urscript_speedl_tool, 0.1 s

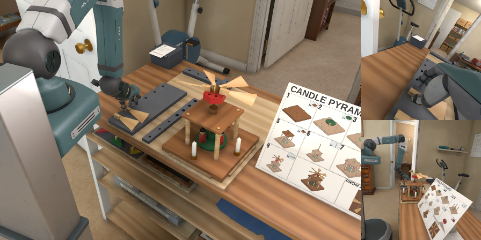R -209 787 1062, -19 96 20, 62 -4 79, 22, tips 15 28 125, 24 65 125, 7 65 125. Base. Camera 843, 0 63 78, 100 1 0

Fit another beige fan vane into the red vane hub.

speedl(in_tool([-0.008, -0.001, 0.032, 0.01, 0.05, 0.00]), a=5)
rq_move(196)
set_thumb([0.000, 0.000, 0.000])
set_index([0.000, 0.000, 0.000])
set_middle([0.000, 0.000, 0.000])
set_base([0.000, 0.000, 0.00])
